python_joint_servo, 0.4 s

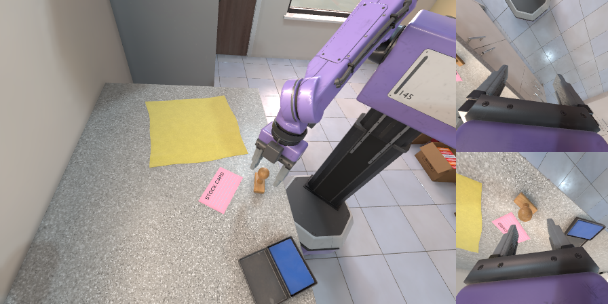R joints 144 -10 -5 95 29 -49 4, 565 -228 99, 14 0 -99, 0 100 0, 60. L joints 138 38 66 107 93 107 -154, 430 124 263, 0 0 -100, 0 100 0, 94. Torso joints 783. Camera 876 -148 537, -52 -34 -78, -65 76 10
right.servo_j([2.506, -0.179, -0.091, 1.660, 0.507, -0.847, 0.069])
right.gripper.move(0.060)
left.servo_j([2.412, 0.663, 1.152, 1.864, 1.625, 1.871, -2.687])
left.gripper.move(0.094)
torso.move(0.783)

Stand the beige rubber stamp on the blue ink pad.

right.servo_j([2.546, -0.156, -0.097, 1.741, 0.491, -0.802, 0.024])
left.servo_j([2.409, 0.662, 1.151, 1.859, 1.625, 1.871, -2.690])
